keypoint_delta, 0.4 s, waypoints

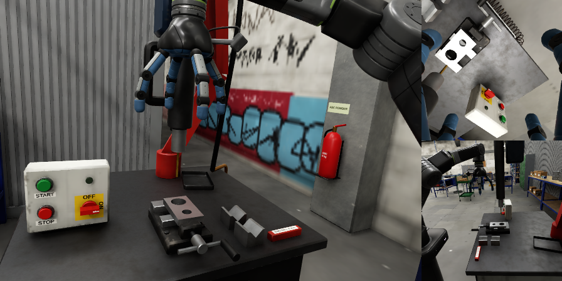R -48 35 489, 0 100 0, -88 0 -47, 143, tips 0 -79 147, 79 0 147, 0 79 147, -79 0 147. Camera 1157, 2 19 98, 100 -8 0

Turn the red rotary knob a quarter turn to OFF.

R444578502459491536545507497t500512500i489500500m500489500r511500500
